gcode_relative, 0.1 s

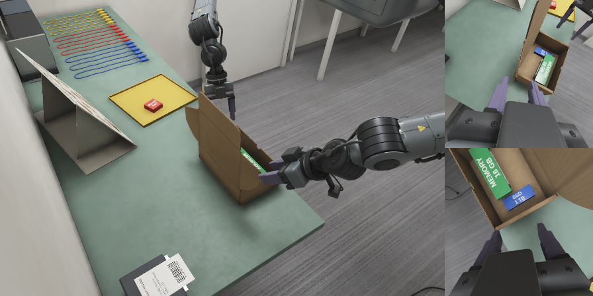R 415 -121 930, 9 37 -92, 95 -32 -4, 70. L 490 215 1024, 21 -67 -71, -94 -34 3, 40. Base. Camera 891 580 1622, -41 -59 -70, -84 54 3

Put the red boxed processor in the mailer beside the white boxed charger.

T1 G91 G1 X6.2 Y-21.4 Z-1.8 A-0.1 B0.5 C-3.2 S69.7
